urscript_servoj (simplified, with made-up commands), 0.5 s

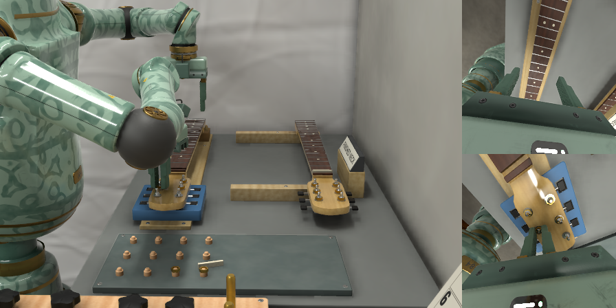R joints 73 15 -85 118 -154 123 164, 321 -7 54, 0 0 -100, 96 -29 0, 12. L joints 80 76 -71 134 128 -116 6, 343 313 141, 0 0 -100, 100 0 0, 75. Torso joints 339. Base. Camera 502 -1183 469, -3 96 -29, 100 3 -1
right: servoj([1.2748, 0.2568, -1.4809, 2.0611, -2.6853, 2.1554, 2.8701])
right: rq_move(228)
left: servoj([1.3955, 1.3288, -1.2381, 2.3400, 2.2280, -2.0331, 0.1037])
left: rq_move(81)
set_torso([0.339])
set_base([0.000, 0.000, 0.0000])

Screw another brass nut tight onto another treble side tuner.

right: servoj([1.2839, 0.2561, -1.4900, 2.0661, -2.6816, 2.1456, 2.8434])
right: rq_move(193)
